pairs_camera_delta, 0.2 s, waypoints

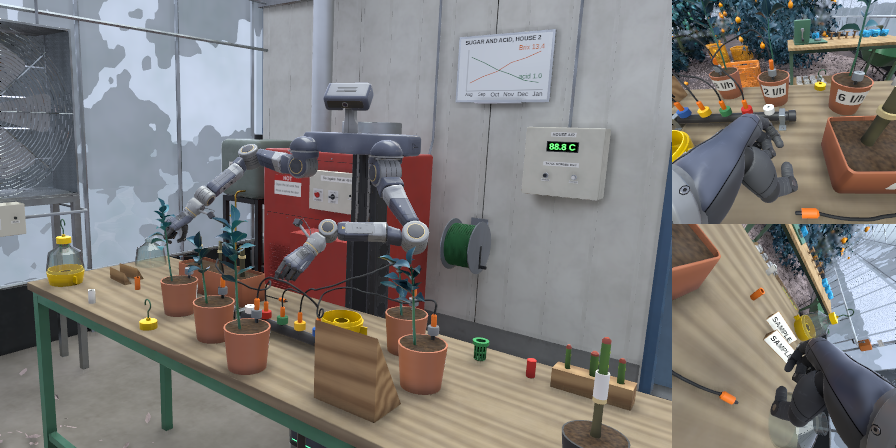R -676 82 2280, -30 89 35, -66 8 -75, 13, tips 17 27 106, 17 67 108, 6 43 74, -10 40 66, -21 39 60. L -193 188 1871, -55 78 29, 36 -9 93, 13, tips 17 -27 107, 17 -67 108, 6 -43 74, -10 -40 66, -21 -39 59. Base. Camera 624, 3 -98 -18

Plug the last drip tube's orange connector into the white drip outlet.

R: position x=+3 y=+11 z=+8 rotation rx=+2.2 ry=-0.8 rz=+1.8 grip=-1 thumb thumb_x=+0 thumb_y=+0 thumb_z=+0 index index_x=+0 index_y=+0 index_z=+0 middle middle_x=+0 middle_y=+0 middle_z=+0 ring ring_x=+0 ring_y=+0 ring_z=+0 little little_x=+0 little_y=+0 little_z=+0 | L: position x=+1 y=+6 z=+14 rotation rx=-4.0 ry=+3.3 rz=-7.6 grip=+1 thumb thumb_x=+0 thumb_y=+1 thumb_z=+0 index index_x=+0 index_y=+0 index_z=+0 middle middle_x=+0 middle_y=+0 middle_z=+0 little little_x=-1 little_y=+0 little_z=+0
